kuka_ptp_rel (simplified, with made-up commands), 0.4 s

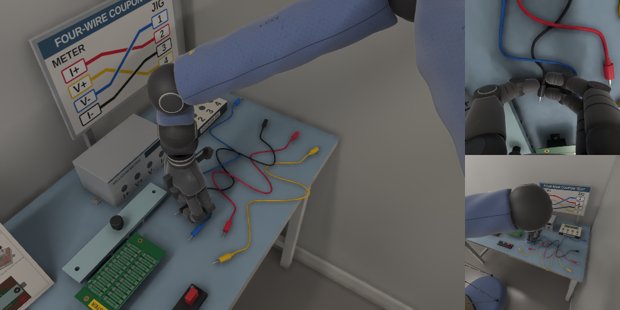R joints 97 48 -122 106 -63 -3 -38, 708 -337 2, 1 0 -100, -100 -7 -1, 8, tips 0 -17 159, 15 14 160, -15 14 160. Torso joints 725. Base. Camera 230 -89 759, 53 -43 -73, -63 -78 0

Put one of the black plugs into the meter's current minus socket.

GRIP(0.0)
SET_thumb({thumb_x 0.0, thumb_y 6.4, thumb_z -2.1})
SET_index({index_x 0.0, index_y -5.3, index_z -1.1})
SET_middle({middle_x 0.0, middle_y -4.8, middle_z -1.0})
